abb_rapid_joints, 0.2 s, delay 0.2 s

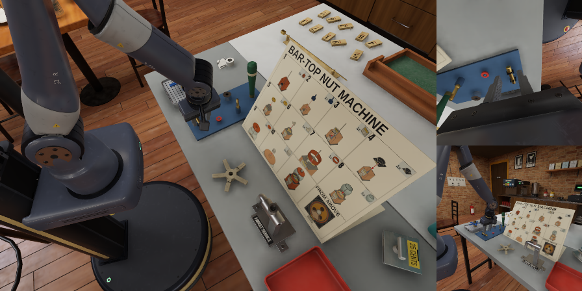R joints -8 34 111 27 42 62, 385 117 66, -9 29 -95, -96 -26 1, 35. Torso joints 475. Base. Camera 400 -405 646, 3 57 -82, 97 -20 -11
MoveAbsJ [-8.4,33.7,110.7,27.2,41.5,61.8], vmax, fine, tool0;
g_MoveTo 35.3;
Set_torso [474.6];
Set_base [0.0,0.0,0.0];

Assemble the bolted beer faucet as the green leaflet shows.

MoveAbsJ [-8.3,38.7,111.2,30.3,36.9,57.6], vmax, fine, tool0;
Set_base [0.1,-0.1,0.0];
